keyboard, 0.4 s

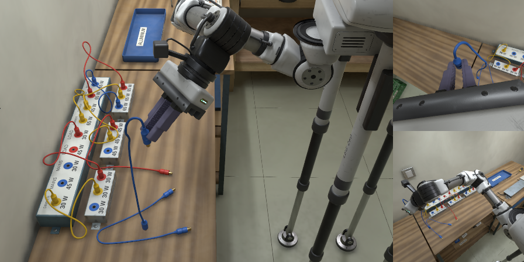R -87 525 556, -62 68 -40, -54 0 84, 14. Base. Camera 1804, -1 69 73, 100 1 0

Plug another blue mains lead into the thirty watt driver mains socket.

> x14
